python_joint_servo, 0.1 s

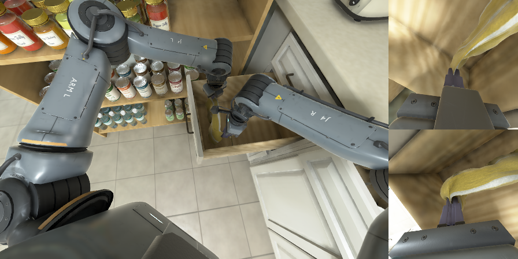R joints 106 5 -115 89 -66 28 -118, 444 9 630, -19 4 -98, 92 37 -16, 2. L joints 107 22 -119 85 -65 4 36, 602 156 630, 24 5 -97, -86 47 -19, 3. Torso joints 318. Base. Head 31 69. Camera 208 29 1185, 31 19 -93, 52 -85 0
right.servo_j([1.859, 0.096, -1.999, 1.553, -1.157, 0.487, -2.055])
right.gripper.move(0.002)
left.servo_j([1.861, 0.376, -2.085, 1.489, -1.127, 0.062, 0.624])
left.gripper.move(0.003)
torso.move(0.318)
base.move(0.000, 0.000, 0.000)
head.move(0.548, 1.201)

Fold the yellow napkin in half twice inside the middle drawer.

right.servo_j([1.842, 0.109, -1.977, 1.550, -1.181, 0.472, -1.925])
right.gripper.move(0.000)
left.servo_j([1.862, 0.376, -2.087, 1.487, -1.129, 0.060, 0.624])
left.gripper.move(0.001)
